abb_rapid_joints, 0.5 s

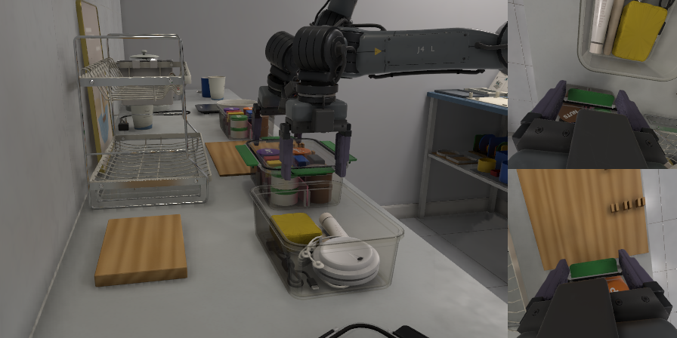R joints 15 14 -64 91 37 -107 115, 348 -91 84, -1 -34 -94, -100 2 0, 89. L joints -3 9 -31 100 67 -97 54, 357 182 86, 0 0 -100, 100 -2 0, 89. Torso joints 697. Base. Camera 631 916 324, -21 -93 -29, -98 22 0
T_ROB_R: MoveAbsJ [15.2,13.5,-64.5,91.0,36.7,-107.4,114.7], vmax, fine, tool0;
T_ROB_R: g_MoveTo 89.3;
T_ROB_L: MoveAbsJ [-2.9,9.3,-30.8,100.2,66.6,-97.2,53.6], vmax, fine, tool0;
T_ROB_L: g_MoveTo 89.3;
Set_torso [696.9];
Set_base [0.0,0.0,0.0];

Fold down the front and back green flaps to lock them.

T_ROB_R: MoveAbsJ [15.2,16.5,-67.5,99.7,37.8,-110.7,118.0], vmax, fine, tool0;
T_ROB_R: g_MoveTo 49.2;
T_ROB_L: MoveAbsJ [3.3,14.3,-36.9,101.4,65.3,-104.3,61.1], vmax, fine, tool0;
T_ROB_L: g_MoveTo 49.2;
Set_base [0.0,0.1,0.0];
